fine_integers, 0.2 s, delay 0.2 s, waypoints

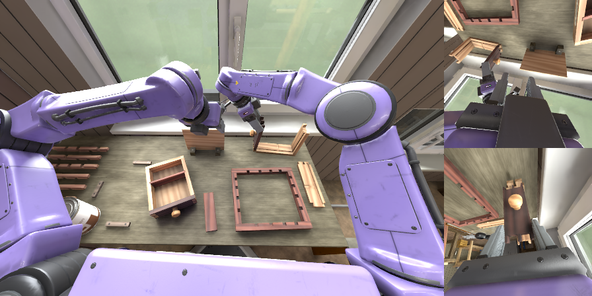R 573 -119 169, -2 -60 -80, 100 -3 0, 57. L 449 47 260, 45 -25 -86, 19 97 -18, 41. Base. Head 3 53. Camera 125 5 584, 61 3 -80, 6 -100 0
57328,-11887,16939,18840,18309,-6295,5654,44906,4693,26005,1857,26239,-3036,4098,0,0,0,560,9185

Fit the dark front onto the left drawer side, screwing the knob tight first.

57774,-11706,16727,18826,18056,-6429,4650,44861,4622,26058,1795,26276,-3103,4098,-2,-1,2,614,9185
